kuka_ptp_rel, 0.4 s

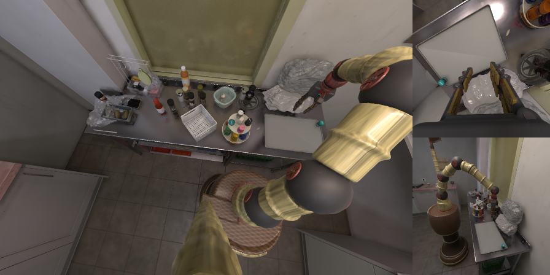R joints 20 20 26 80 1 54 -6, 618 -210 231, -1 2 -100, 25 97 1, 47. Torso joints 263. Base. Camera 32 205 928, 34 10 -93, 27 -96 0

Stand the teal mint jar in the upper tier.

PTP_REL {A1 6.19, A2 9.26, A3 -2.71, A4 -9.40, A5 0.15, A6 2.69, A7 3.06}
